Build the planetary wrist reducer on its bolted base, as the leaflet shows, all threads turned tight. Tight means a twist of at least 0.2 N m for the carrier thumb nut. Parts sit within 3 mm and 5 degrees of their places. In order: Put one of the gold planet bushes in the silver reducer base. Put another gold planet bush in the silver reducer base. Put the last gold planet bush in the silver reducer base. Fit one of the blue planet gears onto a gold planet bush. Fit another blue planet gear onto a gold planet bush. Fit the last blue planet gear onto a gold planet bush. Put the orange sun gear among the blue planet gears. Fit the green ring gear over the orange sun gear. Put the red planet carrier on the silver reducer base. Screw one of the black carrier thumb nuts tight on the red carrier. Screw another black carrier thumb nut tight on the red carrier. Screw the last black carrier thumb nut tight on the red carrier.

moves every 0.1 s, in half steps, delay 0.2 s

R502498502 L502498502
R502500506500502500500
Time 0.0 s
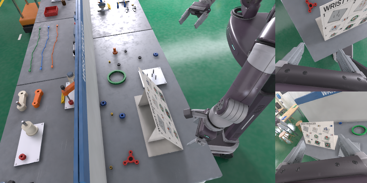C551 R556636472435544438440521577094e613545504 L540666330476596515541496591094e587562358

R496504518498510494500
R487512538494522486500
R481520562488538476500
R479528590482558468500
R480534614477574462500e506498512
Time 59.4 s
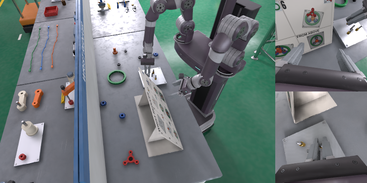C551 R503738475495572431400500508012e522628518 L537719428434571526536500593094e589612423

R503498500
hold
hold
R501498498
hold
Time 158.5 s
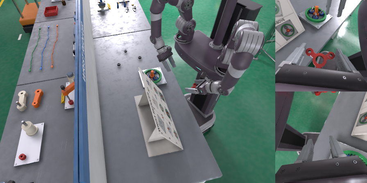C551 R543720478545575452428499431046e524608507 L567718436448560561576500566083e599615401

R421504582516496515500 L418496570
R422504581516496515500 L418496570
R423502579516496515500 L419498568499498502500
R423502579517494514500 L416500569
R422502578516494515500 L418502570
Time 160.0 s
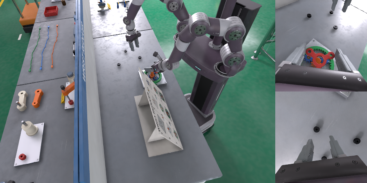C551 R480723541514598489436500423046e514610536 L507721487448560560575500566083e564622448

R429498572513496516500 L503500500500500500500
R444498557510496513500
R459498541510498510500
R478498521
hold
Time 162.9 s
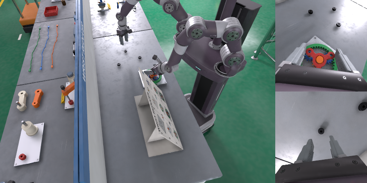C551 R461723560500600500439500421046e508617543 L507727486447561559574499567083e561626448

L503510500
L503510500
L503510500
L503508500
L503508500
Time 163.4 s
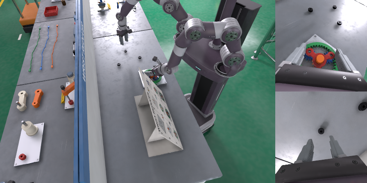C551 R461723560500600500439500421046e508617543 L507730486447561559574500567083e559629448

L504510498
L504510498
L504510498
L503494500
hold
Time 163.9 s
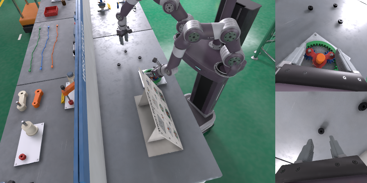C551 R461723560500600500439500421046e508617543 L507732486447561559574500567083e558632449

hold
hold
hold
hold
L504500498
L503500497500496500500
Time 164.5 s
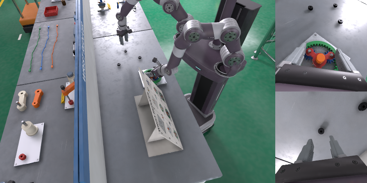C551 R461723560500600500439500421046e508617543 L507732486447561559574500567083e558631449

L503500497500492500500
L503500497500492500500
L503502497
L504502498500494500500
L504502498498498499500
L504500498498504499500
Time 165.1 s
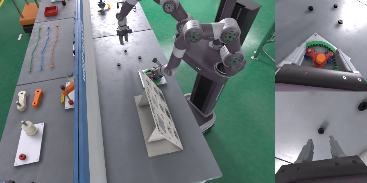C551 R461723560500600500439500421046e508617543 L507732486446560559574500567083e558631449

L506500499500506500500
L506498499500506500500
L506500499500506500500
L506500499498504499500
L504502498498500499500
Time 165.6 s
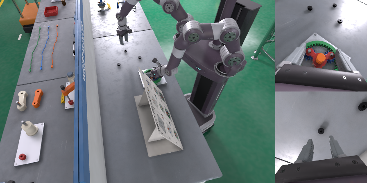C551 R461723560500600500439500421046e508617543 L507732486447560560575500566083e558632448

L504502498500498500500
L504500498500496500500
hold
hold
hold
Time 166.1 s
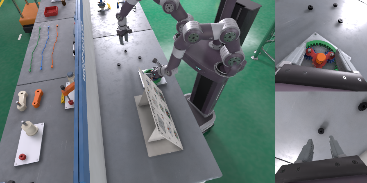C551 R461723560500600500439500421046e508617543 L507733486447560559574500567083e558632449

L504498498
L504500498
L504504498
L504504498
L504502498
L503498500
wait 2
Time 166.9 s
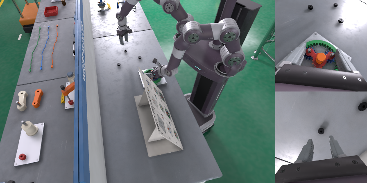C551 R461723560500600500439500421046e508617543 L507733486446560559574500567083e558633449

hold
hold
hold
L504498498500500500510
L504498498500500500507
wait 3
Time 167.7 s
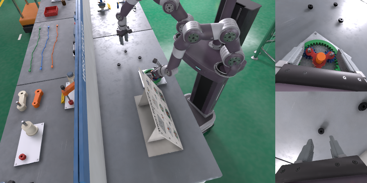C551 R461723560500600500439500421046e508617543 L507733486447561559574500567092e558632449

L500496500
hold
hold
hold
R503510500500492500500 L507484495500498500500
R501524498500482500500 L511468486498494499500
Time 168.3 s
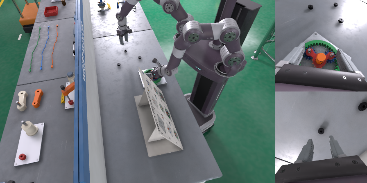C551 R461723560500600500439500421046e508617543 L507733486447561559574500567090e558632449

R503536497500476500500 L525456469497492497500
R503542497500472503500 L539452449497490497500
R503540497500474503500 L550458435495488496500
R504532498500480500500 L559466427497486495500
R503518500500488500500 L563474422497486495500
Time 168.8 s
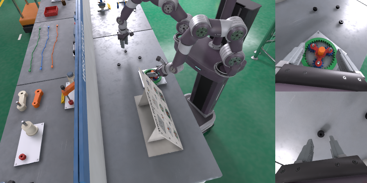C551 R461732560500600500455500411046e505621544 L513724478444563554569500572090e565623445

L564480421497486495500
L564484421495486493500
L563488422495486493500
L560494422497488495500
L556500427497488495500
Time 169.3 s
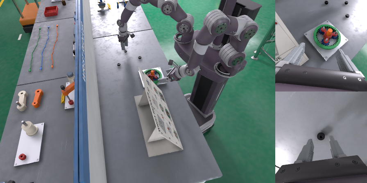C551 R461736559500600500462500408046e504625545 L529718457441567544559500581090e577612435

L546504442497490497500
L534508458497492497500
L518506478
L508502493
hold
